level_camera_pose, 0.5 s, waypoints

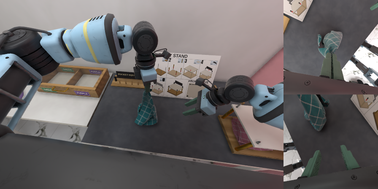R 219 420 263, -45 87 18, 42 3 91, 48. L 25 325 308, 8 100 0, 22 -2 -98, 2. Base. Head 8 50. Camera 1388, 0 77 64, 100 0 0
R555605316455587518542503591048 L506581327508600500522498402002 B500500500 E500500

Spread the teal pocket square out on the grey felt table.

R550601317436573522536503593045 L500553325514599501522498402000
